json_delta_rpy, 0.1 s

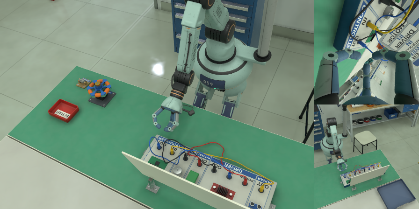R 537 -26 112, 85 0 -53, 53 -1 85, 29, tips 0 -23 133, 19 11 133, -20 11 132. Base. Camera 1199 421 1191, -54 -38 -75, -48 87 -9

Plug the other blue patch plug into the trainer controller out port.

{"arm": {"position": {"x": -14.7, "y": 14.1, "z": 8.0}, "rotation": {"roll": -0.5, "pitch": 1.4, "yaw": 1.4}, "grip": 0.48, "thumb": {"thumb_x": 0.0, "thumb_y": -6.2, "thumb_z": 5.7}, "index": {"index_x": 2.9, "index_y": 1.8, "index_z": 3.2}, "middle": {"middle_x": -2.6, "middle_y": 1.2, "middle_z": 3.2}}}
